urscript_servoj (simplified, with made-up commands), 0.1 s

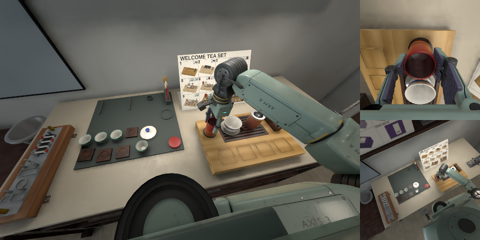R joints 101 101 -74 125 -72 96 -64, 527 -221 106, 0 0 -100, 100 1 0, 52. Torso joints 604. Base. Head -11 50. Camera 232 -15 529, 63 -12 -77, -19 -98 0
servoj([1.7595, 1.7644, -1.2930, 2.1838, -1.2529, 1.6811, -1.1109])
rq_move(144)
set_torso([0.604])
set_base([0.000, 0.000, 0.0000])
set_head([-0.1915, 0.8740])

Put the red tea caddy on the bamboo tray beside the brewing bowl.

servoj([1.7560, 1.7541, -1.3135, 2.1909, -1.2719, 1.6692, -1.1062])
rq_move(157)
